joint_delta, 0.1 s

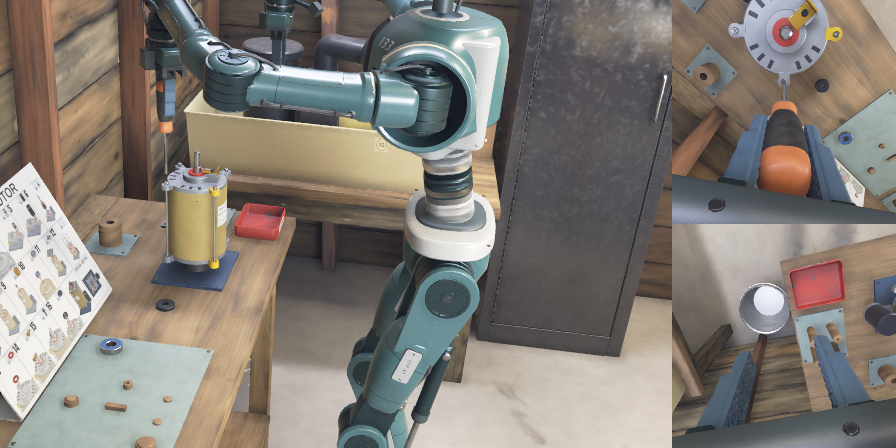R joints 119 69 -105 118 105 -98 48, 375 -305 383, -1 -1 -100, -1 100 -1, 50. L joints 93 14 -77 71 88 -104 91, 532 53 376, 1 0 -100, -56 83 -1, 29. Torso joints 477. Base. Camera 67 1611 921, 7 -90 -43, -99 -11 7

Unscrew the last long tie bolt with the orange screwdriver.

R494501500502495504500500 L496503499505496506205472 T505 B500500500
